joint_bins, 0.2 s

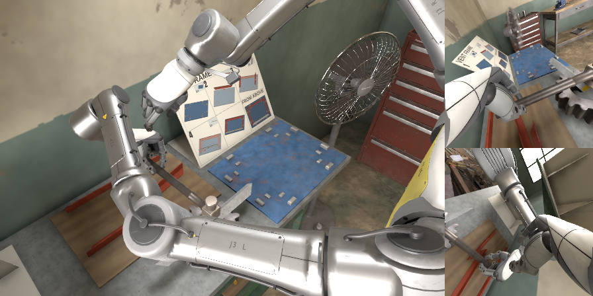R joints 140 23 -138 96 51 11 62, 653 156 370, 42 -3 -91, 7 100 0, 30, tips 13 19 134, 17 83 135, 7 47 78, -11 44 69. L joints 68 33 -41 59 102 -96 -52, 706 151 174, -26 2 -97, 6 100 0, 6, tips 16 -35 134, 17 -65 135, 7 -48 67, -11 -47 60. Torso joints 782. Base. Camera 178 543 834, 44 -58 -68, -79 -61 0

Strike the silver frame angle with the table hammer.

118 145 161 165 119 81 126 78 128 128 128 128 128 128 128 128 128 128 128 129 128 128 128 126 128 128 127 0 128 128 128 128 128 128 128 128 128 128 128 128 128 128 128 128
